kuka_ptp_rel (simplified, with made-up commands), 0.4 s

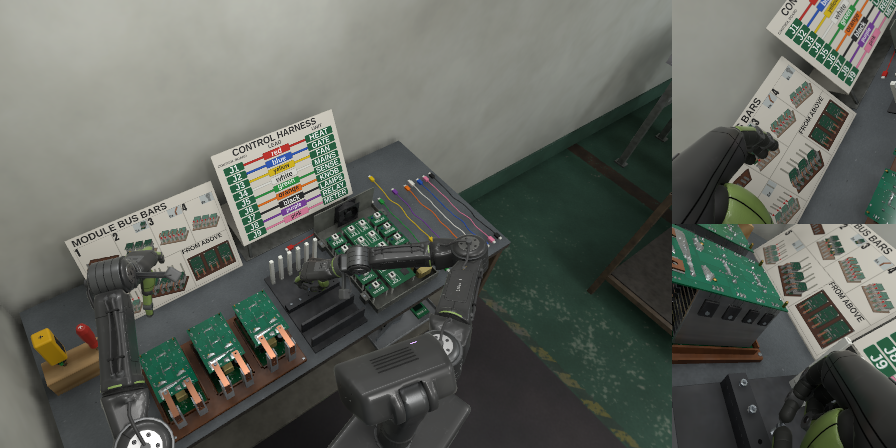R joints 78 76 -96 112 69 -27 14, 483 -290 63, 16 9 -98, 85 49 19, 0, tips 17 35 106, 19 54 108, 6 44 67, -10 41 60, -21 41 55. L joints 116 18 -93 51 113 -73 -11, 618 74 381, -1 0 -100, -70 72 0, 96, tips 15 22 118, 21 -115 119, 4 -115 120, -13 -116 116, -28 -113 96. Torso joints 403. Base. Camera -29 294 1339, 37 -51 -78, -77 -64 5

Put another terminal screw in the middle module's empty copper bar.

R: PTP_REL {A1 3.26, A2 -1.31, A3 5.36, A4 12.07, A5 -8.85, A6 -12.15, A7 16.35}
R: GRIP(0.5)
L: PTP_REL {A1 -0.04, A2 -0.07, A3 0.01, A4 -0.15, A5 0.01, A6 -0.02, A7 -0.08}
